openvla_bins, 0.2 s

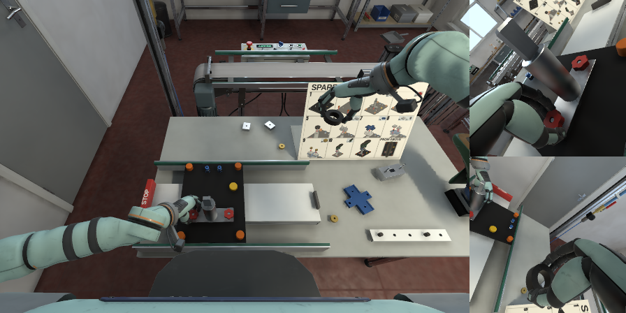R 251 -103 527, 0 57 82, -87 -41 28, 38, tips 13 13 104, 18 63 105, 3 64 105. L -129 178 641, 6 56 83, -46 75 -47, 27, tips 15 -20 104, 20 -59 106, 5 -59 105. Base. Head 0 54. Camera 718, 0 -57 -82

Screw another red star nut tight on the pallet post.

128 128 128 128 128 128 74 128 128 128 128 128 128 128 128 128 128 128 128 127 120 119 94 128 130 128 128 126 128 128 126 128 128 128 128 128 128
